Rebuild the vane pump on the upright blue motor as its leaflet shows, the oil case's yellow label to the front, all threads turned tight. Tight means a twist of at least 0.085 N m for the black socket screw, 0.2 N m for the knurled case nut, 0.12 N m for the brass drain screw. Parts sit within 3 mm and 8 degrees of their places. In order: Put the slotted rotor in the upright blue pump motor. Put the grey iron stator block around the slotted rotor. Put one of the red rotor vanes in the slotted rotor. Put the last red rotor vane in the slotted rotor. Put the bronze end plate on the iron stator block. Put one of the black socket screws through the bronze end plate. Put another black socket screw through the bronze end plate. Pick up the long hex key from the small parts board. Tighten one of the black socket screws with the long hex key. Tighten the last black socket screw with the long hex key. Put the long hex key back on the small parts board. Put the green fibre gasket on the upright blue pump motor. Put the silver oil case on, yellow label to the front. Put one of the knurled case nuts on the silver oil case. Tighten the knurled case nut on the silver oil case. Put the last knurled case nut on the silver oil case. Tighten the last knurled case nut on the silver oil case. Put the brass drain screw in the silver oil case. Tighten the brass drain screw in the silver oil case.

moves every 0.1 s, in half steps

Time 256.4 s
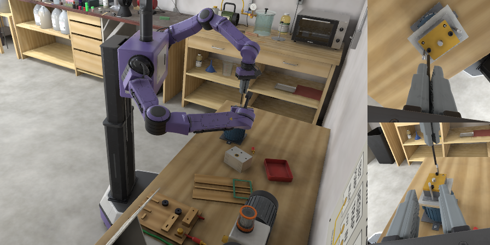C532 R578669553514531594599500485029e487651490 L589671597500600500405500468008e542597664

L498500501500358500500
L500500500500358500500e490488488
L500498500500358500500
L500498500502360499500
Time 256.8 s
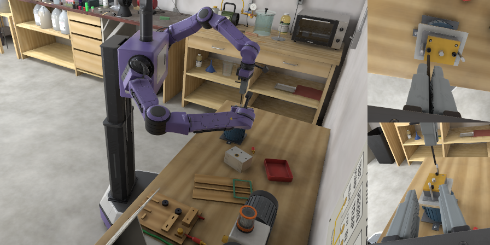C532 R578669553514531594599500485029e487650490 L589671597500600500462500407008e540595663

L500500500502360499500
L500500500502360499500e487486485
L500500500499358498500
L500498500500358500500
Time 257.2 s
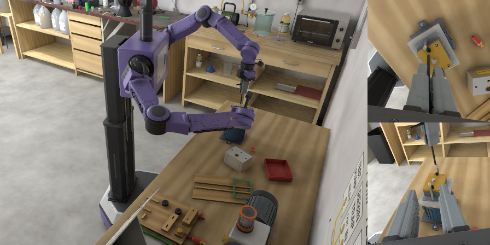C532 R578669553514531594599500485029e487650490 L589671597500600500544500410008e538593660

L498500501500358500500e483486480
L500498500500358500500
L500502500502358499500
L500504500502362499500
